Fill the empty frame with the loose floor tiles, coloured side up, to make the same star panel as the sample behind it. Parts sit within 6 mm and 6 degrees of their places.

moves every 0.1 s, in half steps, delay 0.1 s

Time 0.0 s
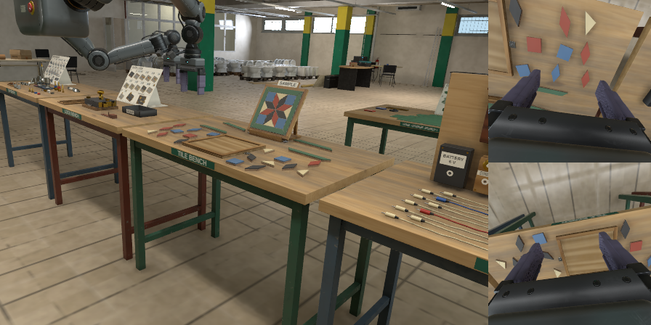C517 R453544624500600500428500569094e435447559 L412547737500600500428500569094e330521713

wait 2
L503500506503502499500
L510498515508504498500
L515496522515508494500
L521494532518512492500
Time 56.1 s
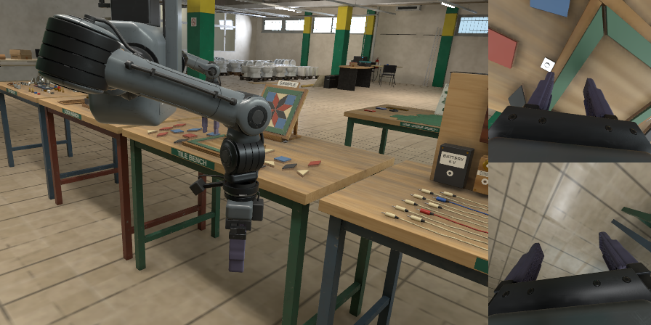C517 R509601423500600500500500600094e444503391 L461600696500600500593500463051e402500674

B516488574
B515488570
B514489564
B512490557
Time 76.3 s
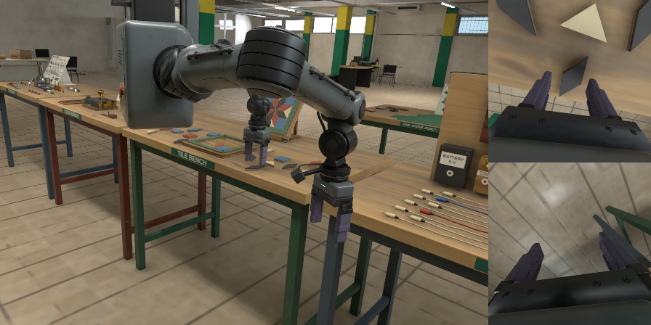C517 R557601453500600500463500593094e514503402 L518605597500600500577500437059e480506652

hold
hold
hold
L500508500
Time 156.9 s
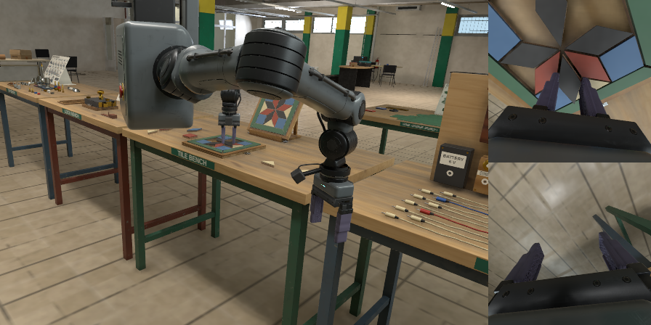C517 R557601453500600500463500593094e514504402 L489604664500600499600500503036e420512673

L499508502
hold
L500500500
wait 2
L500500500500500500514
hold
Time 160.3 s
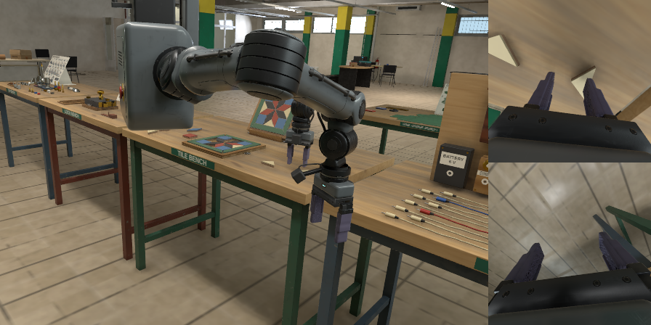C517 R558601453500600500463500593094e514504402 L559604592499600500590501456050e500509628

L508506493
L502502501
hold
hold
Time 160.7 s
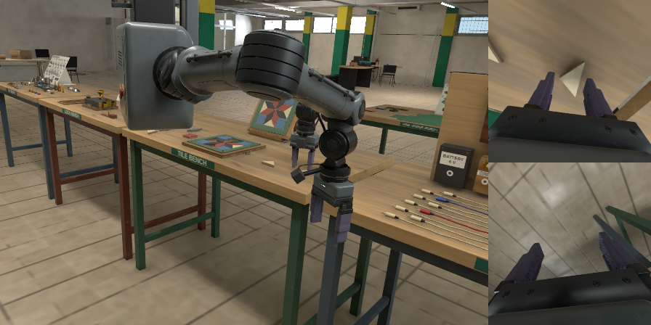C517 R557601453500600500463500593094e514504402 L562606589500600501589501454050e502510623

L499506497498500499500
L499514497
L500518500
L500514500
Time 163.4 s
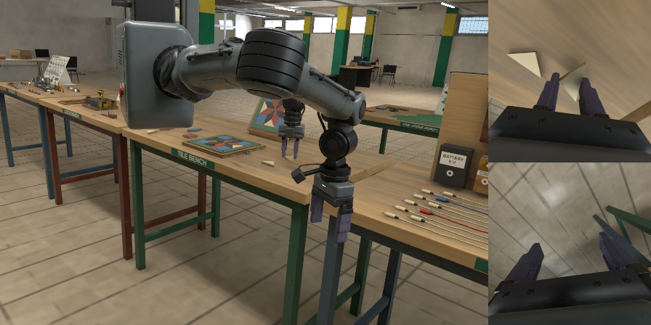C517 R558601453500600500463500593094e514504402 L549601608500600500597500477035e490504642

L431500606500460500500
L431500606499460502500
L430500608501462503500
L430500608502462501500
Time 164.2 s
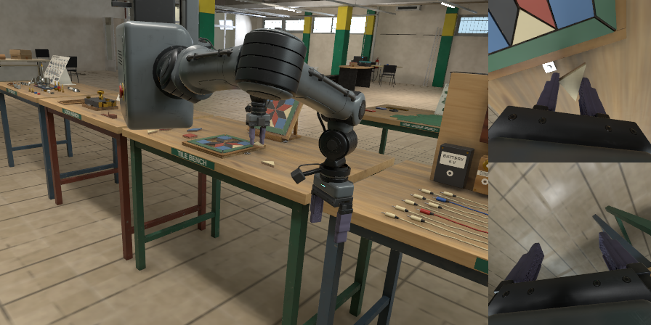C517 R557601453500600500463500593094e514504402 L518601655500600500594500535035e451506669

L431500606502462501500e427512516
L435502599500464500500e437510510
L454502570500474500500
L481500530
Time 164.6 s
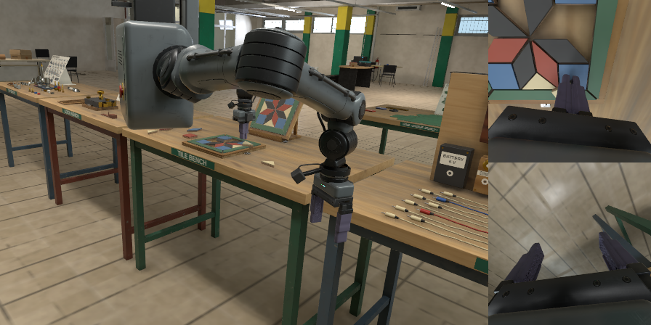C517 R557601453500600500463500593094e514504402 L503601678500600500579500561000e434508672

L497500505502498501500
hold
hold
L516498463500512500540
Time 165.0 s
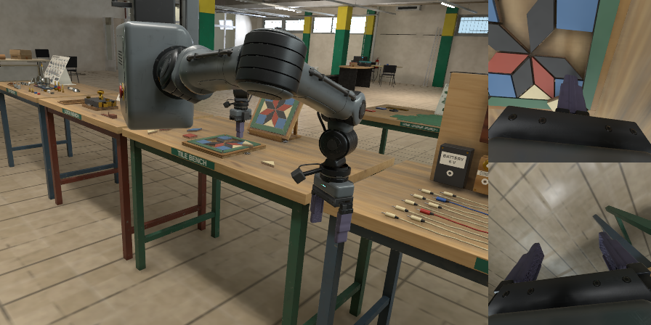C517 R558601453500600500463500593094e514504402 L501601682500600500576500565000e432508673

L534496427500524500540
L537498427500524500540
L528500447500518500540
L513500473500510500540
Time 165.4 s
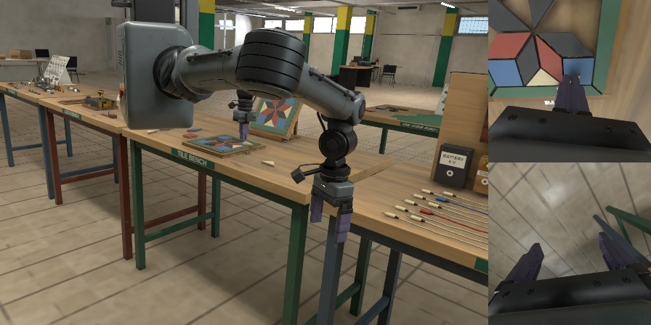C517 R558601453500600500463500593094e514504402 L506600671500600500584500555010e437508672

hold
hold
hold
hold
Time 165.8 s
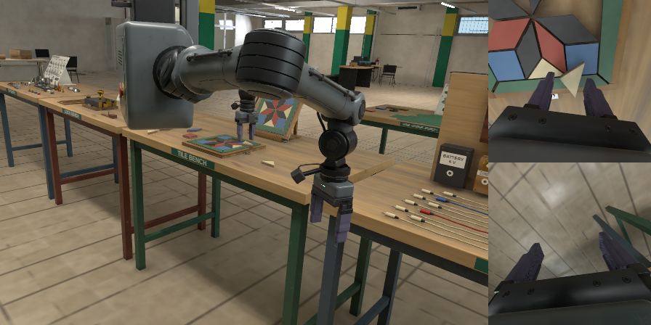C517 R557601453500600500463500593094e514504402 L508600667500600500586500551050e439508672

hold
L503508499500502500500
L504516497
L502518497
L501514498
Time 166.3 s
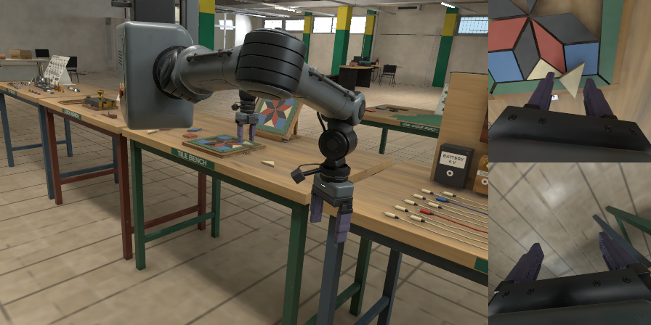C517 R557601453500600500463500593094e514504402 L508603667500600500587500550050e440509672

L500508500
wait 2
L500500500500500500460
L500500500500500500460
L500500500500500500460
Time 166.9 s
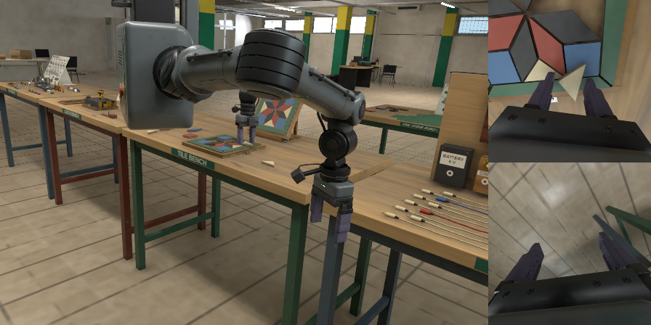C517 R557601453500600500463500593094e514504402 L508604667500600500587500550050e440509672

hold
L500500500500500500464
hold
L500498500
L500484500
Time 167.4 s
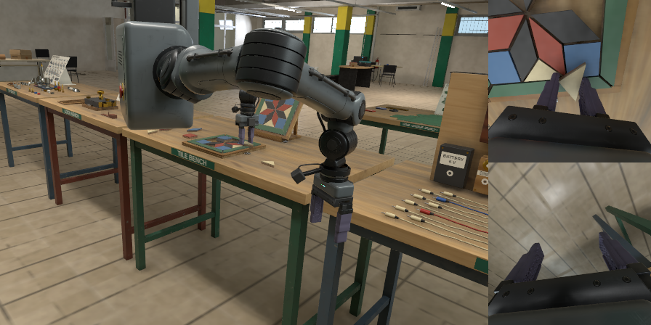C517 R557601453500600500463500593094e514504402 L508604667500600500587500550035e440509672

L497472505
L482482531500490500500e477490503
L467498562499478502500
L456504583500472500500
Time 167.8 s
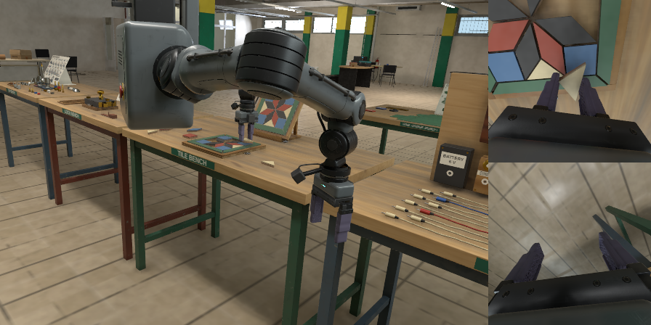C517 R558601453500600500463500593094e514503402 L507600670500600500585500553035e438507672

L453506588500470500500
L461510570500476500500
L476512546502484501500
L489508524502490501500
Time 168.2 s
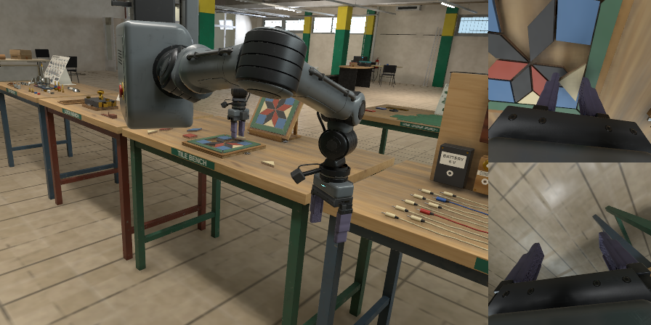C517 R557601454500600500463500593094e514503402 L497602687500600499572500569035e430510673

hold
hold
hold
L501504498
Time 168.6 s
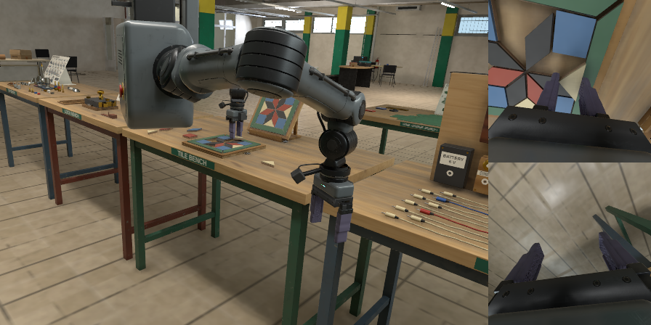C517 R557601453500600500463500593094e514503402 L496603690499600500569500572035e429510673

L501508498
L500510500
L500512500
L500510500
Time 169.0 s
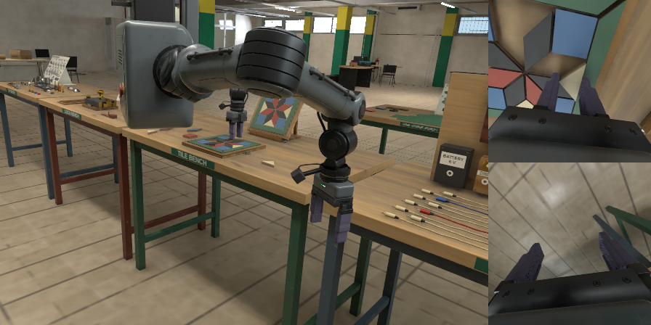C517 R557601453500600500463500593094e514503402 L496605690499600500569500572035e430511673

L500508500
hold
hold
hold
L500500500501500498515
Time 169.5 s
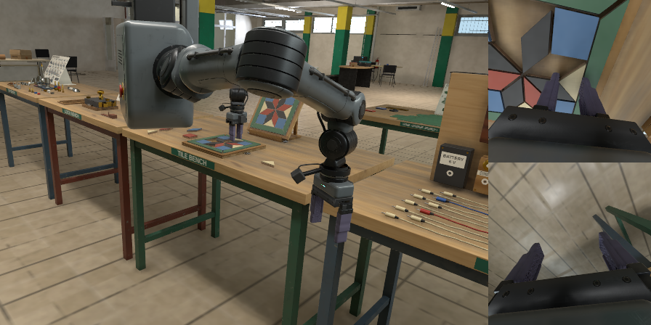C517 R557601453500600500463500593094e514503402 L496606690499600500569500572035e430511673

hold
L500500500500500500500
hold
hold
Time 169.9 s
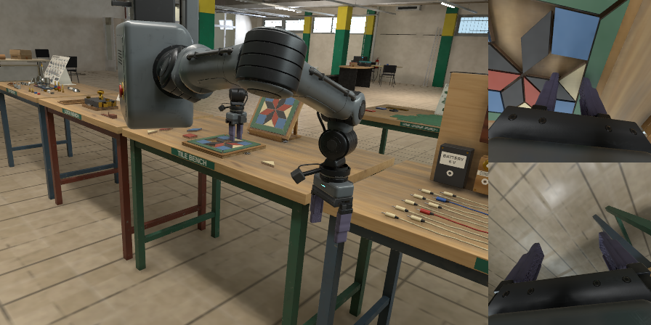C517 R557601453500600500463500593094e514503402 L496606690500600500569500572045e430511673

hold
L500494500
L500484500
L507480488
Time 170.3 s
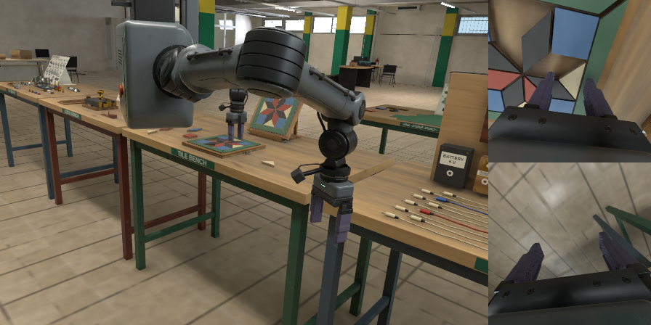C517 R557601453500600500463500593094e514503402 L496605690500600500569500572050e430511673

L518488464e510490499
L532496435500502500500e524490498
L546498411e537494496
L551500398500502500500e547492494
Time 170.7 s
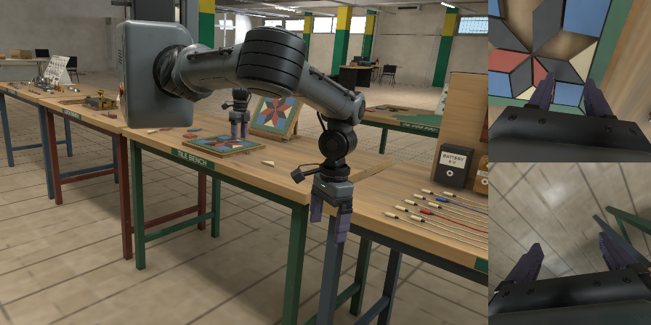C517 R557601453500600500463500593094e514503402 L501603680500600501570499572050e432509673

L550500395e559492489
L552500396498502499500
L552500396
L552498396497502501500
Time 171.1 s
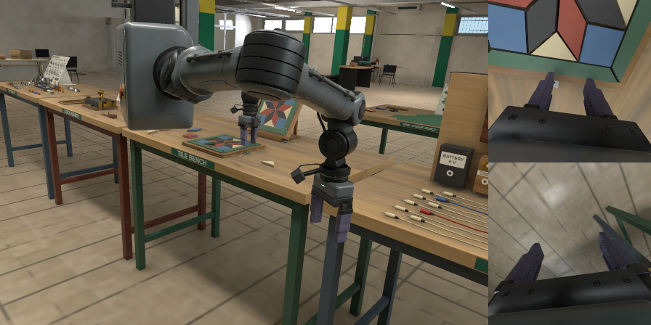C517 R557601453500600500463500593094e514504402 L513603657501600501571499571050e444508671

L552500396499502502500
L553500394500502500500e584494465
L551500393e582496461
L548502403498502499500e573502461
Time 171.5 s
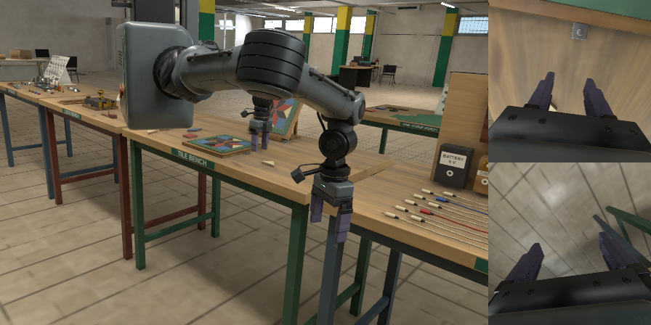C517 R557601453500600500463500593094e514504402 L524603633500600501572500570050e461508665

L541506415e564504460
L533510434500502500500e552502465
L524512454
L513510473
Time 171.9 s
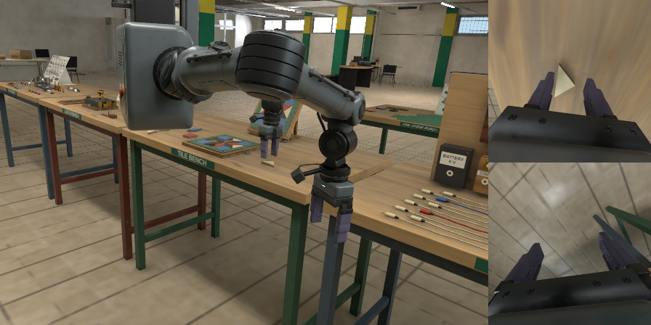C517 R557601453500600500463500593094e514504402 L533604616500600500573500569050e476508656

L504506489
hold
hold
hold
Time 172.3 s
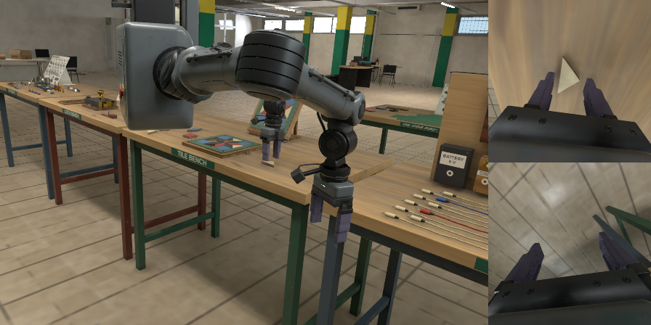C517 R557601453500600500463500593094e514504402 L534605614500600500573500569050e479509654

L502508501
L501516503
L501518503
L502516501
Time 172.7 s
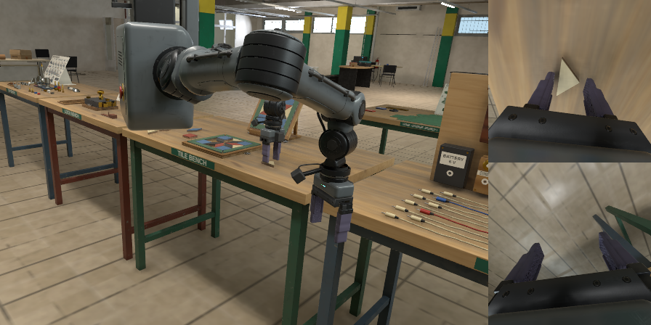C517 R557601453500600500463500593094e514504402 L534608614500600500573500569050e479510654

hold
L498502499
hold
hold
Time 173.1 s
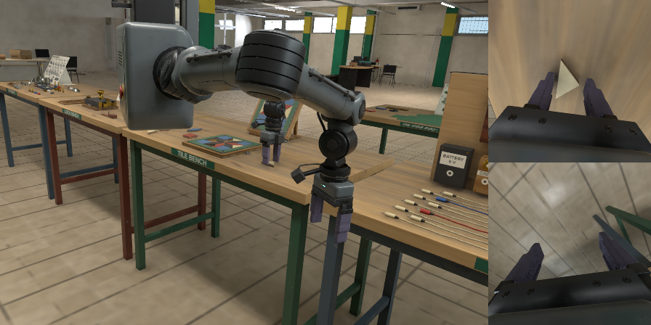C517 R557601453500600500463500593094e514504402 L534609614500600500573500569050e479511653

L500500500500500500460
L500500500500500500460
L500500500500500500460
hold
L500500500500500500460
L500500500500500500490
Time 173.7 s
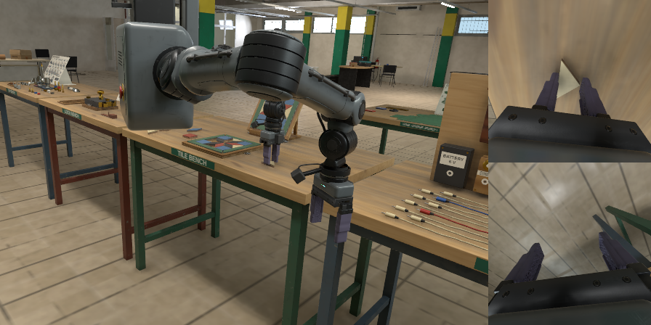C517 R557601453500600500463500593094e514504402 L534609614500600500573500569036e479511654

L500496500500500500490
L500478500500500500490
L498458503500502500500e490462506
L483458522500512500500e477452512
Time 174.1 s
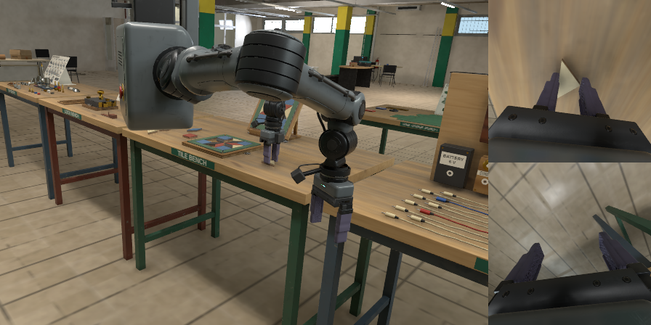C517 R557601453500600500463500593094e514504402 L534607614500600500573500569035e479510654

L464470544500524500500e458466527
L444486567500538500500e432480544
L430496584500548500500e411488553
L424500590500552500500e404496549
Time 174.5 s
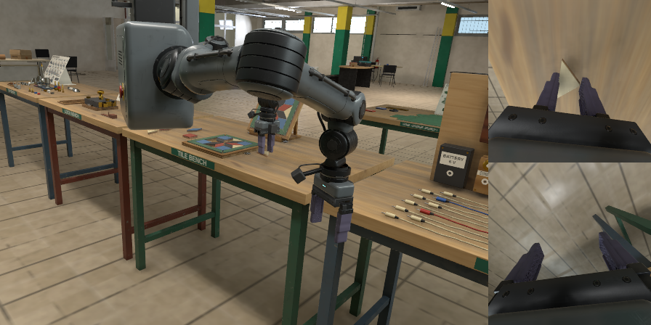C517 R558601453500600500463500593094e514504402 L527601623501600500584499555035e469502660

L422500589500552500500e400508543
L424500590500554500500
L424502590500554500500
L425500589502552501500
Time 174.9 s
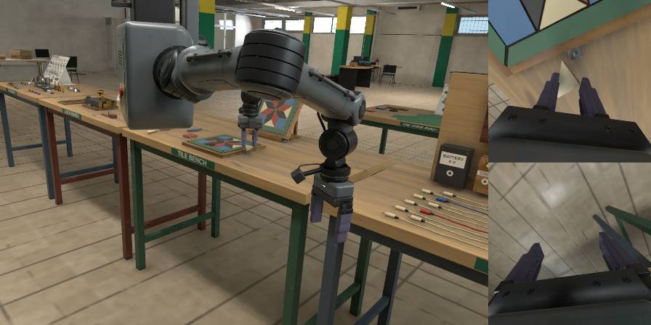C517 R557601453500600500463500593094e514504402 L510601643501600499598499518035e447503670

L424500590502552501500
L424500590500554500500
L424502590500554500500
L424500590502552501500
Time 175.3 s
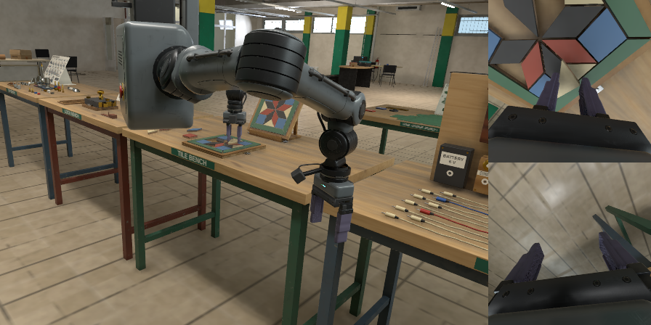C517 R557601453500600500463500593094e514504402 L493601663501600499597499478035e424508673

L428500588502552501500
L433502579502548501500
L444504567500540500500
L459510548500528500500
